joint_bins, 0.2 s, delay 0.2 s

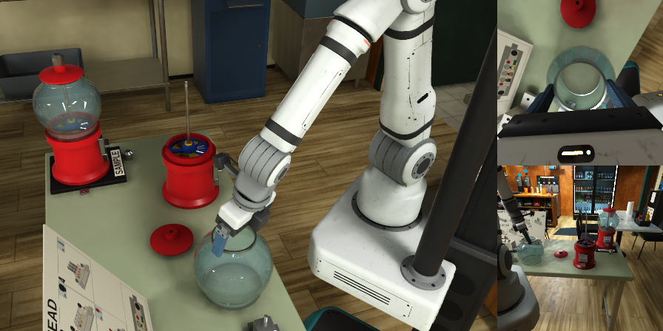R joints -68 11 130 -25 37 94, 257 347 1003, 26 -2 -96, -10 -100 0, 91. Torso joints 528. Base. Camera -128 906 1685, 44 -67 -60, -82 -57 4

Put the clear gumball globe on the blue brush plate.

142 112 121 138 144 100 188 128 128 128 128
